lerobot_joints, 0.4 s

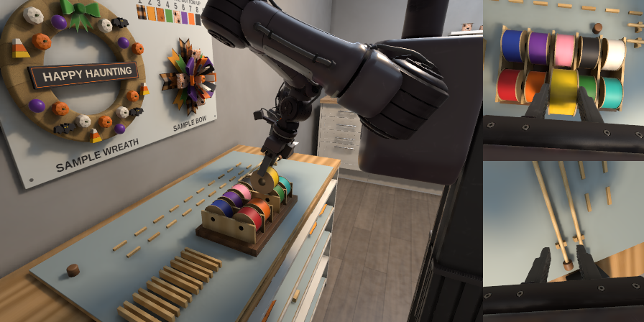R joints 113 65 -126 94 -61 2 -141, 541 -394 150, 26 2 -97, 95 -20 25, 38. L joints 119 12 -112 128 -70 -9 23, 394 21 200, 42 0 -91, 0 -100 0, 40. Torso joints 812. Base. Camera 72 709 527, 47 -80 -37, -87 -50 -3
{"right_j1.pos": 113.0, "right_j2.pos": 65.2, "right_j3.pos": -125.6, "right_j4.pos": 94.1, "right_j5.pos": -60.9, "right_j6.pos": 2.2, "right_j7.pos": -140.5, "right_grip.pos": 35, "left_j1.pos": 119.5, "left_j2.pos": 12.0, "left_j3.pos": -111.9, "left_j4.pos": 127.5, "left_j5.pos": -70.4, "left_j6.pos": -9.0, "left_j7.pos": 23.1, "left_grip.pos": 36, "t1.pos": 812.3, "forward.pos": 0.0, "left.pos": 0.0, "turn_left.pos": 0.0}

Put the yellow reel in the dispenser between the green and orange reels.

{"right_j1.pos": 109.0, "right_j2.pos": 65.3, "right_j3.pos": -129.0, "right_j4.pos": 80.2, "right_j5.pos": -56.2, "right_j6.pos": 7.6, "right_j7.pos": -163.0, "right_grip.pos": 35, "left_j1.pos": 119.4, "left_j2.pos": 12.0, "left_j3.pos": -111.8, "left_j4.pos": 127.5, "left_j5.pos": -70.4, "left_j6.pos": -9.1, "left_j7.pos": 23.2, "left_grip.pos": 28, "t1.pos": 812.3, "forward.pos": 0.0, "left.pos": 0.0, "turn_left.pos": 0.0}
